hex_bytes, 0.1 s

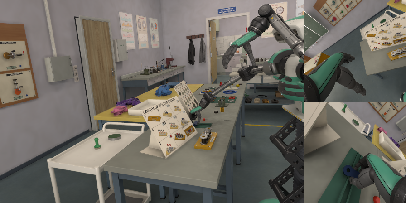R 273 562 1670, 0 100 0, -91 0 41, 13, tips 15 26 124, 16 64 126, 6 43 73, -10 40 65, -21 39 58. L 370 96 1015, 0 100 0, 99 0 -17, 96, tips 15 12 123, 21 -106 124, 4 -106 125, -13 -107 122, -28 -104 102. Base. Camera 584, -2 22 98, 100 9 0

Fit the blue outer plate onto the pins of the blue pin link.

8007FF7EE800800800FFF80180D7FD8008008008008017EC8008007EF800800800800800800800800800000800800800800800800800800800800800800800800800800800800
